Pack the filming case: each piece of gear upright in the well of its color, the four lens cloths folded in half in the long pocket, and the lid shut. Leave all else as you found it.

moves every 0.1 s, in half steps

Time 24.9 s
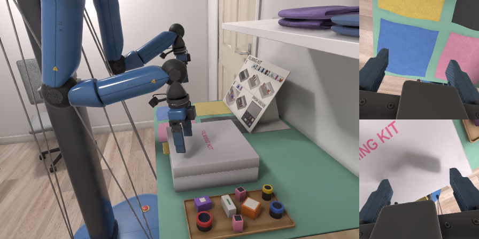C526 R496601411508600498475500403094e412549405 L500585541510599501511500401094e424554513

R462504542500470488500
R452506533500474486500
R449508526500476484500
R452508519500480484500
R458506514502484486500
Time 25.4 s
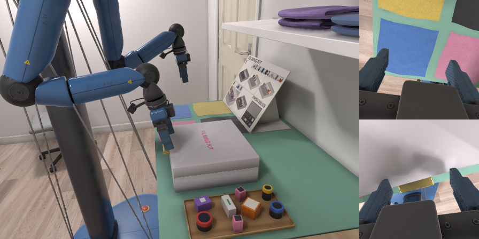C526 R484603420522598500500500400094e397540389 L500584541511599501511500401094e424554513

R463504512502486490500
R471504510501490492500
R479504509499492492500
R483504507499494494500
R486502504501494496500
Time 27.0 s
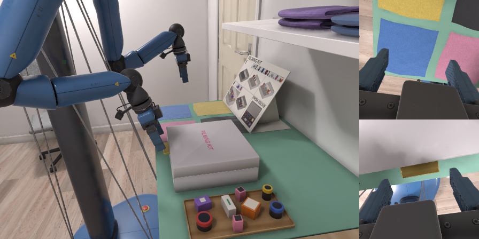C526 R476605423531595504511500401094e397533371 L500584541511599501511500401094e424553513

R506514499500500498500
R506520499
R506522499500500498500
R508522501
R508524501500500498500
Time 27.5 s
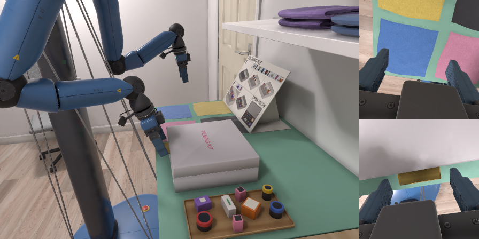C526 R478611423532595503511500401094e397535373 L500584541511599501511500401094e424554513

R508522501501500496500
R506516499
R502510498
hold
R500500500
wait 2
R500500500500500500497
hold
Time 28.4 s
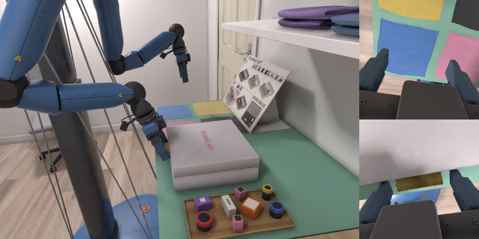C526 R479614423534594504511500401094e397535375 L500584541511599501511500401094e424554513

hold
hold
R500500500500500500497
hold
R500498500500500500497
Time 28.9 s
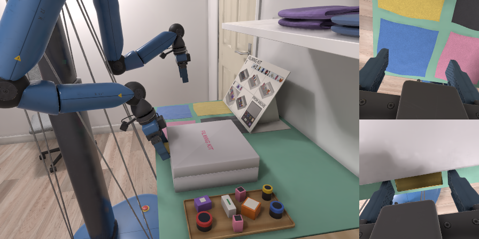C526 R479614423534594504511500401088e397535375 L500584541511599501511500401094e424553513

hold
R500500500500500500497
hold
R500500500500500500497
hold
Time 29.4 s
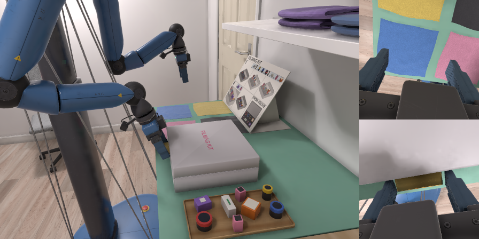C526 R479614423534594504511500401079e397535375 L500584541511599501511500401094e424554513

R500500500500500500497
hold
R500500500500500500497
hold
R500498500500500500497
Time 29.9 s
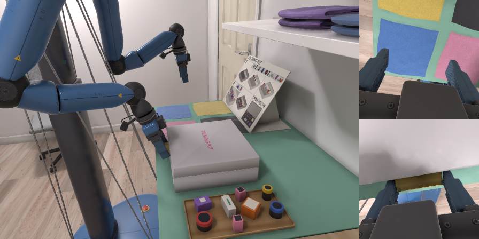C526 R479614423534594504511500401073e397535375 L500584541511599501511500401094e424554513

hold
R500500500500500500497
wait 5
R502496500
R502492500500502498500
R504486499499500494500
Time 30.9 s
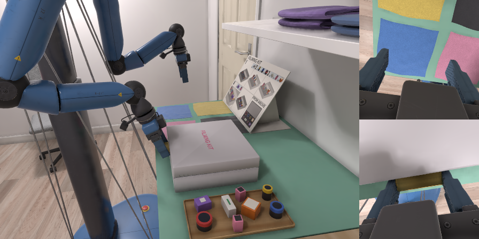C526 R479613423534594504511500401070e397535375 L500585541511599501511500401094e424554513

R504478501501500494500
R506470501501502492500
R508466501502502488500
R510460500502500486500
R512454502502502486500
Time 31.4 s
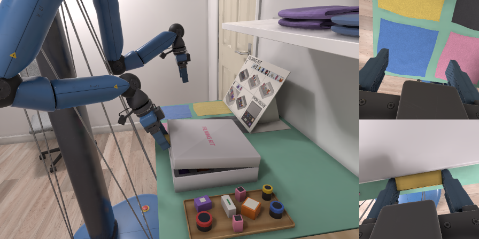C526 R480605423542591504511500401070e398533369 L500584541511599501511500401094e424554513

R514452502502502486500
R516452502502500484500
R518452501502500484500
R521452503502502484500
R523452503502500484500
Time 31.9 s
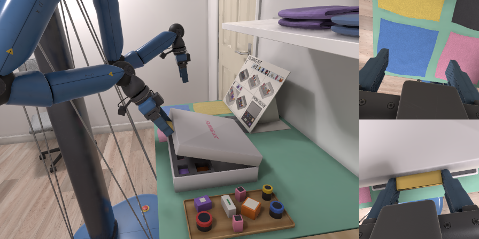C526 R484592423554584506511500401070e400530362 L500584541511599501511500401094e424554513

R525454502502500484500
R525454502503502481500
R527456502501500482500
R529456502503500481500
R529456502503502479500
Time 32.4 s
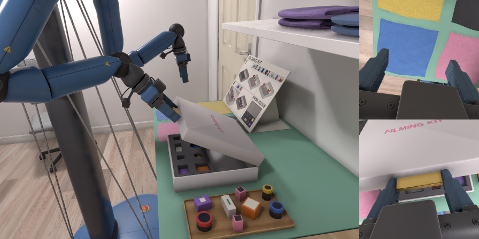C526 R491580424566574507511500401070e399528360 L500584541511599501511500401094e424553513

R529458502501500480500
R531460503501500482500
R533462503501500482500
R533462503501500482500
R531468501500500486500
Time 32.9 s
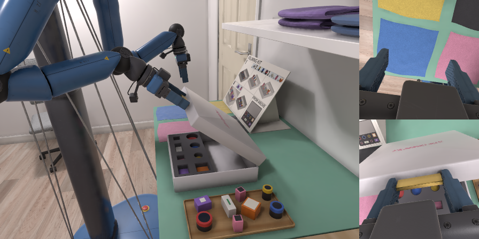C526 R499569425577563508511500401070e398529363 L500584541511599501511500401094e424554513

R527472502500500488500
R520480501500500490500
R516484502501500492500
R512488500
R508492501499500496497
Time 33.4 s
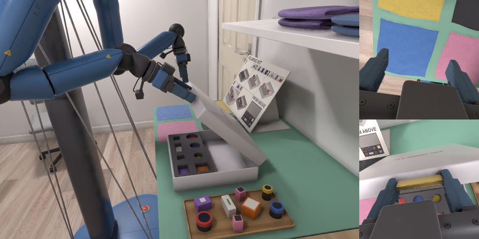C526 R504565425581558509511500401070e396531368 L500584541511599501511500401094e424554513

R504496499
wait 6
R500498498
hold
hold
R504496497500500498500
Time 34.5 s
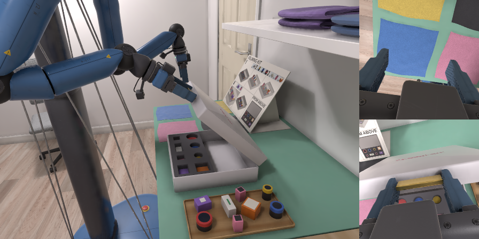C526 R504565425582557509511500401070e395531369 L500585541511599501511500401094e424554513

R508492499499500496500
R512488498501500494500
R516486500501500494500
R522482501501500492500
R528478500500500490500
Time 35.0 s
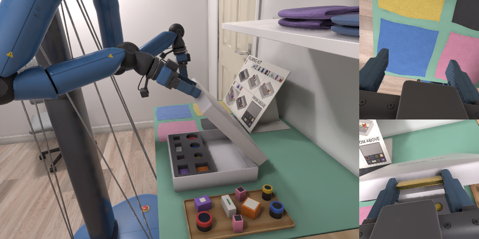C526 R509561426584553509511500401070e394532373 L500584541511599501511500401094e424553513

R533476501
R539474502499500494500
R543474502499500494500
R543474502
R545476503501500494500
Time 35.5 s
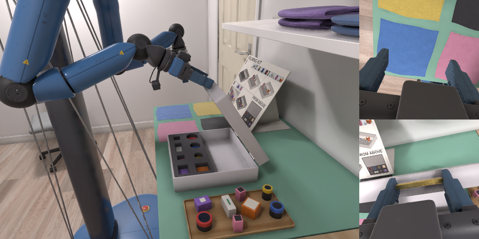C526 R519554427586551509511500401070e398539385 L500584541511599501511500401094e424553513

R547478503
R547480503
R549482503
R549486505
R549488505
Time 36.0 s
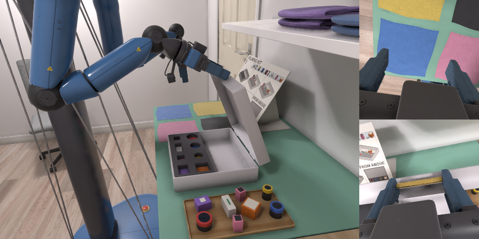C526 R531549428586550509511500401070e409547395 L500584541511599501511500401094e424553513

R549490505
R551492504
R551494504501500494500
R549498505
R543500504
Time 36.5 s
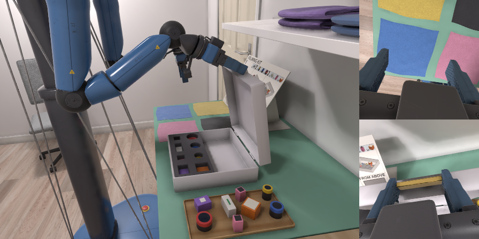C526 R544547430587548510511500401070e423552402 L500584541511599501511500401094e424553513

R539502502
R531504503500500498500
R525504502
R516506502500500498500
R512506500
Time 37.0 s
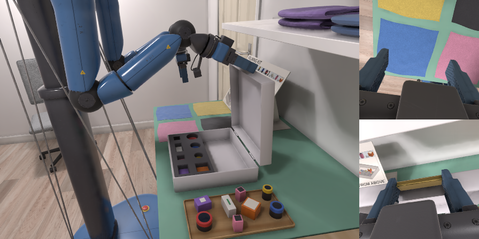C526 R551546430588547510511500401070e430553404 L500584541511599501511500401094e424553513

hold
hold
hold
R502504500
R506504499500500498500
R510502500
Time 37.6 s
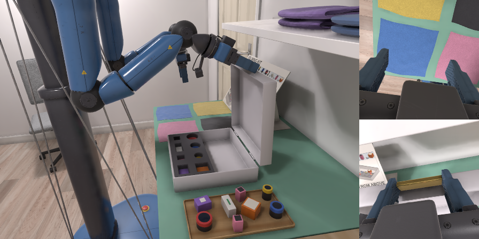C526 R552546430588546510511500401070e431553405 L500584541511599501511500401094e424554513

R512502500
R512502500500500498500
R512502500
R512502500499502496500
R510502500
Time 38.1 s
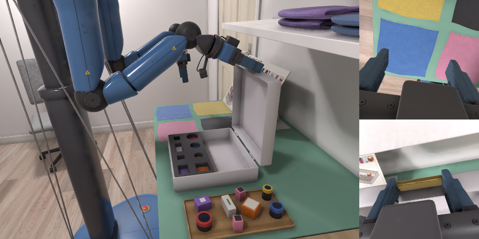C526 R556546431589545510511500401070e433553405 L500584541511599501511500401094e424554513

R510502500500500498500
R512502500500500498500
R512502500
R512502500499500496500
R512502500
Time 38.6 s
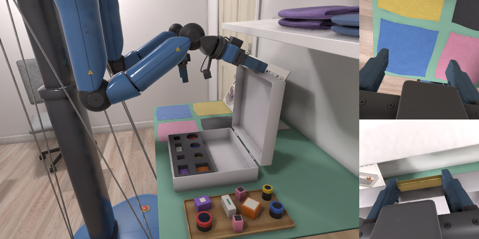C526 R559547431590543510511500401070e436553406 L500584541511599501511500401094e424553513

R500500498500500500500
R494500499
hold
hold
hold
hold
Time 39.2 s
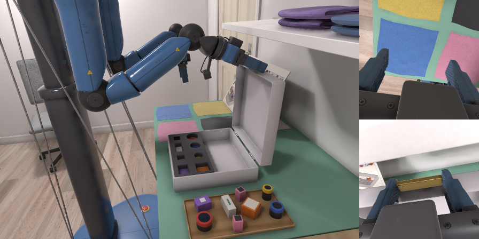C526 R558546431590543510511500401070e435553406 L500584541511599501511500401094e424554513

hold
R504502499500500500500
R508502501500500498500
R510502500499500496500
R512504502499500496500
R512504502499500496500
